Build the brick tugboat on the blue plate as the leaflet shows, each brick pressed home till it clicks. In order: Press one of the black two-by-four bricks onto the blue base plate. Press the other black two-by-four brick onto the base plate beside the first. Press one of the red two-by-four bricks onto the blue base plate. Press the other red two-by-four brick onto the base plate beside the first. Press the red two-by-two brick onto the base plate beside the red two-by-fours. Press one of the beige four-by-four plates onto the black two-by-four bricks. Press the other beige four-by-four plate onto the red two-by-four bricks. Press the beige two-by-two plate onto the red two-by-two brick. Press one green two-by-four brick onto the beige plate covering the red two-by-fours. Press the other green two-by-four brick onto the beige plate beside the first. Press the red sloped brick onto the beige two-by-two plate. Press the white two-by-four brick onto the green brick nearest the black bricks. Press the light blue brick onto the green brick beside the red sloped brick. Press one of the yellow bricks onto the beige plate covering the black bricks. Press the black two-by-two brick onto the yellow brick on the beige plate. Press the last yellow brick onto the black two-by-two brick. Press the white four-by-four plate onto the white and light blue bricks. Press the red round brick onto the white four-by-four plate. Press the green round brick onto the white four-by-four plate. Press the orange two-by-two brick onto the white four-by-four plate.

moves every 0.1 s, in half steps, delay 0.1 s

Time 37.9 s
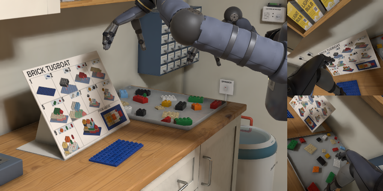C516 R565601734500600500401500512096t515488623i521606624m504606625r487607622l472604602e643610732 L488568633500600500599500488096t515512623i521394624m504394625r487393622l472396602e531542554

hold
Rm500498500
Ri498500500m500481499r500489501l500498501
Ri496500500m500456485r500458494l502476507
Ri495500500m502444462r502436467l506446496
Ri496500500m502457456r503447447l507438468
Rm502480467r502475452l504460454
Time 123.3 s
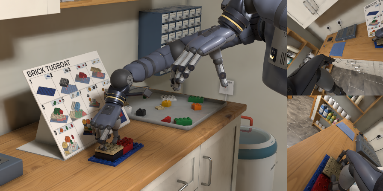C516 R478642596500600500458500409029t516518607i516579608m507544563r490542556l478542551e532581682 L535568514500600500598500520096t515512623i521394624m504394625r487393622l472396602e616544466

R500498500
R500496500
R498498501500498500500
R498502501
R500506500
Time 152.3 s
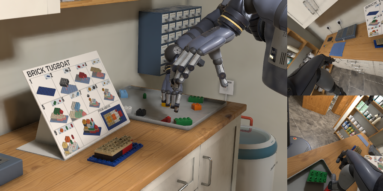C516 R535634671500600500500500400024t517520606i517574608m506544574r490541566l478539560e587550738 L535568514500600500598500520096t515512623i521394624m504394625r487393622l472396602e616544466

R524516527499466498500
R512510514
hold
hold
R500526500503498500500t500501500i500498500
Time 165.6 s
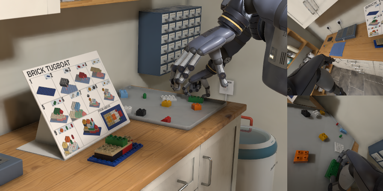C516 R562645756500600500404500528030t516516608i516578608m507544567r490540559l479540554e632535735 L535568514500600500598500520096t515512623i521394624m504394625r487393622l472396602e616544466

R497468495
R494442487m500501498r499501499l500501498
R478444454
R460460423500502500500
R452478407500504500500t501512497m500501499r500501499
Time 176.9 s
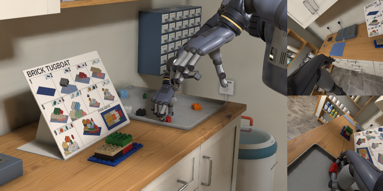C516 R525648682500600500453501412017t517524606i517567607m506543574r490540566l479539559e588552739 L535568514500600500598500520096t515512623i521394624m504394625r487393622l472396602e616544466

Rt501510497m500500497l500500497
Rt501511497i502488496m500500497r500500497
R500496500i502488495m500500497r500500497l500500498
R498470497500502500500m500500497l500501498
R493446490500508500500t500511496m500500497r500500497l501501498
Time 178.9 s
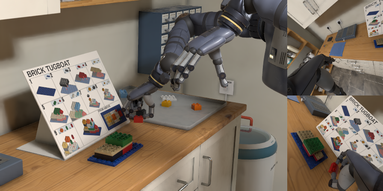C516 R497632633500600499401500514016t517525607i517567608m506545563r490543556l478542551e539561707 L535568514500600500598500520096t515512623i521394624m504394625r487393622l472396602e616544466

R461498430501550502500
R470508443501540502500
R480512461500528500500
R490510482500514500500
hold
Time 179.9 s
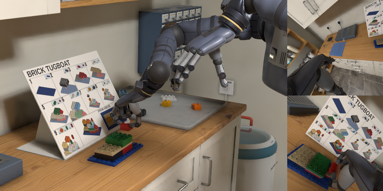C516 R490633620500600500411500545016t517525607i517567608m506545563r490543556l478542551e529566686 L535568514500600500598500520096t515512623i521394624m504394625r487393622l472396602e616544466

R500526500
R499532498e499510491
R499526498
R499512498
R502504499
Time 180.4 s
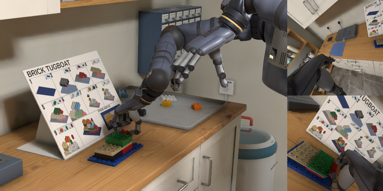C516 R489640620500600500411500546016t517525607i517567608m506545563r490543556l478542551e529569685 L535568514500600500598500520096t515512623i521394624m504394625r487393622l472396602e616544466

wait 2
R500502500
R501510502t500515494i503484492
R501518502t500516493i503483491
R501524502
R501528502
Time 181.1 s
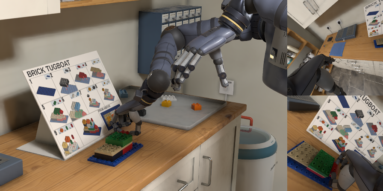C516 R490641620499600500411499546016t517525607i517567608m506545563r490543556l478542551e529570684 L535568514500600500598500520096t515512623i521394624m504394625r487393622l472396602e616544466

R501524504
R501524504t501516494i503483492
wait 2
R500518503t501508498i502491497
R500514503t500500501i500499500
R500510503t500498500i500501500
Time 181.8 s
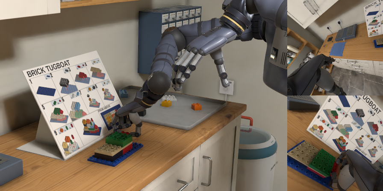C516 R490642620499600499411499546016t517525606i517568607m506545563r490543556l478542551e529570684 L536568514500600500598500520096t515512623i521394624m504394625r487393622l472396602e616544466

R500502503t499497500i499503500
R501478502t499495500i499504500
R500460500
R500468500t500499500i500502500m500499503r500499502l500499501
Ri500502500m500500506r500496504l501497503
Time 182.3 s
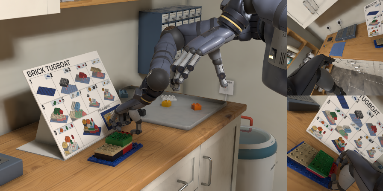C516 R490638620500600500411500546023t516520606i517571607m506545563r490543556l478542551e529569685 L535568514500600500598500520096t515512623i521394624m504394625r487393622l472396602e616544466

Rm500498507r500499505l500499504
Rt500500501i500501501m500500506r500499503l500499503
R500498503t499496501i499504501m500500505r500501505l500499506e498490501
R501482519500498500500t499493502i499506502
R501466543500496500500t499494502m500500503
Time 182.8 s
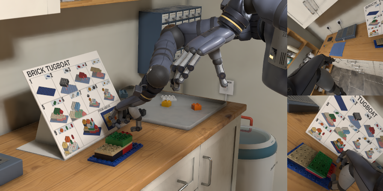C516 R489636621500600500411500545026t516519607i516575608m506544572r490541562l478539557e529566687 L535568514500600500598500520096t515512623i521394624m504394625r487393622l472396602e616544466

R504474575500492500500r500500502
R511490600500488500500
R524500608500488500500r500499501e560478602
R536502604500488500500r500499501e569478598
R542502598500490500500e576480591
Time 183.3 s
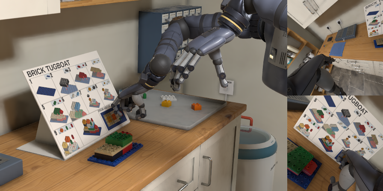C516 R493632644500600500407500537032t515514609i516579609m506543574r490541565l478539559e543561711 L535568514500600500598500520096t515512623i521394624m504394625r487393622l472396602e616544466

R543502597500490500500
R543502599500488500500
R540504602502488499500
R532504605500488500500
R523502606499488498500
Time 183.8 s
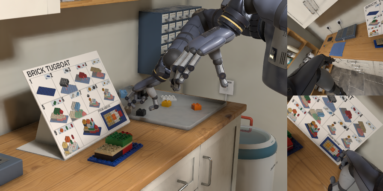C516 R504632668500600500404500528032t515514609i516579609m506543574r490540566l478539559e563557729 L535568514500600500598500520096t515512623i521394624m504394625r487393622l472396602e616544466

R504502607499488498500
R485502604500488500500
R461504598500490500500
R441504590500490500500
R428502578500490500500
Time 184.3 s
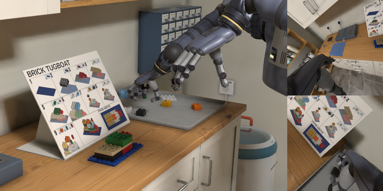C516 R501633699500600499401500516032t515514609i516579609m506543574r490540566l478539559e585551738 L535568514500600500598500520096t515512623i521394624m504394625r487393622l472396602e616544466

R420504564501492502500
R432510545501494502500
R453516531
R474512516501498502500
hold
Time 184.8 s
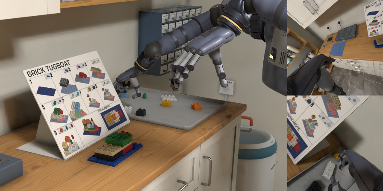C516 R485636712500600499401500511032t515514609i516579609m506543574r490540566l478539559e578553736 L535568514500600500598500520096t515512623i521394624m504394625r487393622l472396602e616544466

hold
hold
hold
hold
R502522499
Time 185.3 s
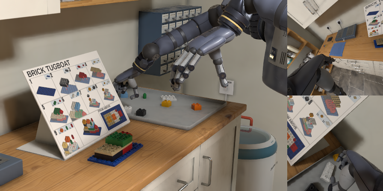C516 R484636713500600500401500510032t515514609i516579609m506543574r490540566l478539559e577554735 L535568514500600500598500520096t515512623i521394624m504394625r487393622l472396602e616544466

R503542498
R503544498502500499500
R500534500
R499520498
hold
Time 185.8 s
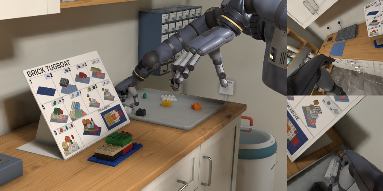C516 R484645712500600500401500510032t515514609i516579609m506543574r490540566l478539559e574556734 L535568514500600500598500520096t515512623i521394624m504394625r487393622l472396602e616544466

hold
Rt501505498i500495499
hold
hold
Rt500502500i500498500
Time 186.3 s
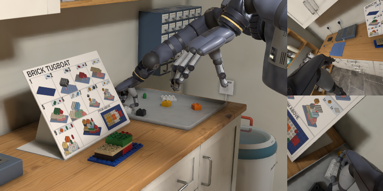C516 R484645712500600501401500510030t516516608i516578609m506543574r490540566l478539559e573556734 L535568514500600500598500520096t515512623i521394624m504394625r487393622l472396602e616544466

Rt500506499i501494498m500500497r500500498l501501498
Rt500510499i501489497r500500497
Rt501511498i502489497m500500497l501501497
Rm500500497r500500497
Rm500500497r500500497l500500498
Rm500500497l500500498
Rm500500497r500500497l500500498
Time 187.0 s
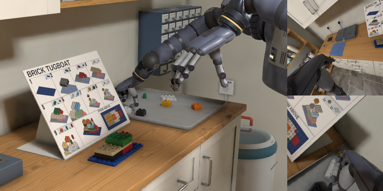C516 R484645712500600501401500510030t516516608i516578609m506544570r490540562l479540556e573556734 L535568514500600500598500520096t515512623i521394624m504394625r487393622l472396602e616544466

hold
Rm500500497r500501497l500501498
R503482498
R507452495m500500497r500501498l500501498
R523440481
R555450457500504500500m500501498r499501498l500501498
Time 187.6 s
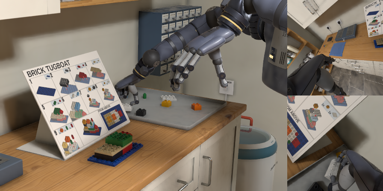C516 R485641712500600501401500510030t516516608i516578609m506544565r490541558l478541553e576555735 L535568514500600500598500520096t515512623i521394624m504394625r487393622l472396602e616544466

R574470436499506498500
R578484426499506498500
R572494418500508500500
R564496414500508500500
R555496408499508498500
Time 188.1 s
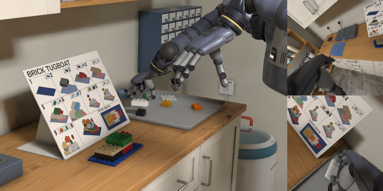C516 R502633695500600501401500516030t516516608i516578609m506545563r490542556l478542551e584551738 L535568514500600500598500520096t515512623i521394624m504394625r487393622l472396602e616544466

R545494400499510498500e450512484 Le501500502
R531492395500510500500e426518474
R515492392500510500500e402518459
R500494392499510498500e393526441
R486492393499510498500e391526428
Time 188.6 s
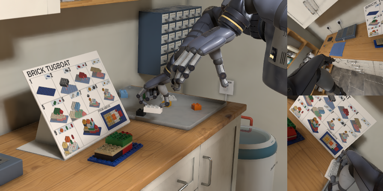C516 R513631668500600500403500525030t516516608i516578609m506545563r490542556l478542551e568555732 L535568514500600500598500520096t515512623i521394624m504394625r487393622l472396602e616544466

R477494394499510498500e393524414
R466492396500510500500
R457492401500510500500
R451494402500508500500
R445494404500508500500
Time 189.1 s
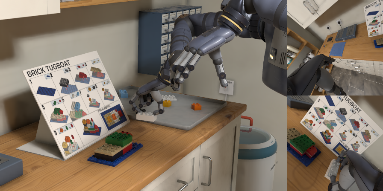C516 R505629640500600500406500534030t516516608i516578609m506545563r490542556l478542551e541562709 L535568514500600500598500520096t515512623i521394624m504394625r487393622l472396602e616544466

R442494407500508500500e445504401
R440496410500508500500e454502400
R437496414500508500500e465506405
R444502427498508501500e475506415
R458512444
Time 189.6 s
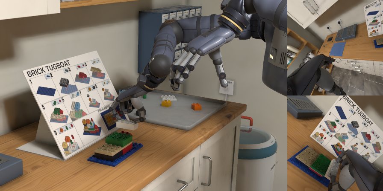C516 R488628612501600500409501542030t516516608i516578609m506545563r490542556l478542551e526564678 L535568514500600500598500520096t515512623i521394624m504394625r487393622l472396602e616544466

R473512465500502503500
R488506486
hold
hold
hold
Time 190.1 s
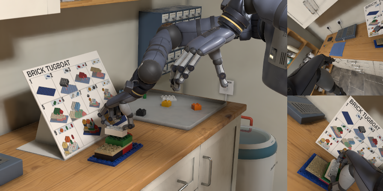C516 R483630606500600500410500544030t516516608i516578609m506545563r490542556l478542551e525565672 L535568514500600500598500520096t515512623i521394624m504394625r487393622l472396602e616544466

R501508502
R501516502500498500500
R501516502
R501510502
R501506502
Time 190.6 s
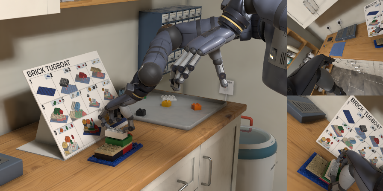C516 R483632606500600500410500543030t516516608i516578609m506545563r490542556l478542551e525567672 L535568514500600500598500520096t515512623i521394624m504394625r487393622l472396602e616544466

hold
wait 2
R500500500
R500496500
hold
hold
